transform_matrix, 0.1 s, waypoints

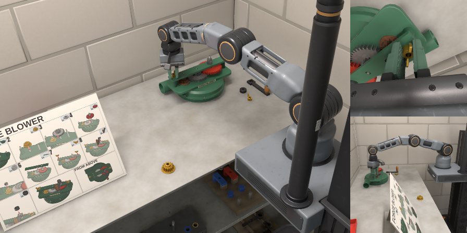R 685 118 131, 0 0 -100, 48 88 0, 16. Base. Camera -552 787 1015, 69 -37 -62, -52 -85 -7
matrix: -0.875 0.484 0.003 0.685 0.484 0.875 -0.002 0.118 -0.004 0.000 -1.000 0.131; gripper: 0.016
base: 0.000 0.000 0.000

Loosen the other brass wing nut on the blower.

matrix: -0.999 0.037 0.005 0.684 0.037 0.999 -0.010 0.119 -0.006 -0.010 -1.000 0.131; gripper: 0.050
